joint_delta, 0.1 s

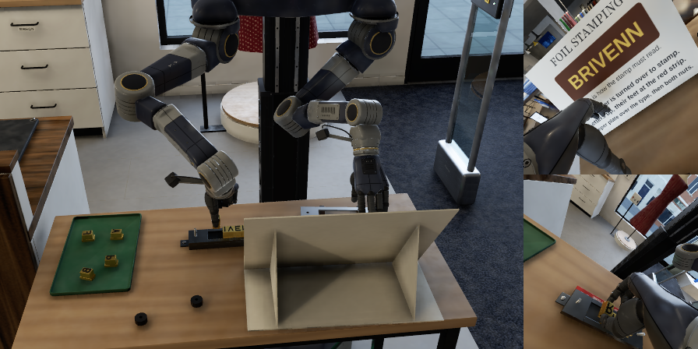R joints 36 80 -103 70 107 -105 -141, 419 -228 76, 0 -1 -100, -100 4 0, 11, tips 16 29 124, 15 63 125, 7 45 63, -10 42 56, -22 42 51. L joints -75 45 81 113 -33 -78 -24, 471 116 110, 0 -1 -100, -100 0 0, 96, tips 15 12 123, 21 -106 124, 4 -106 125, -13 -107 122, -28 -104 102. Torso joints 637. Base. Camera 1561 -200 927, -84 6 -54, 8 100 -1

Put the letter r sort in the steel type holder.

R488479489490474511477489t501513496i502487496m500500500r500500500l501500500 L501501499501500499499500
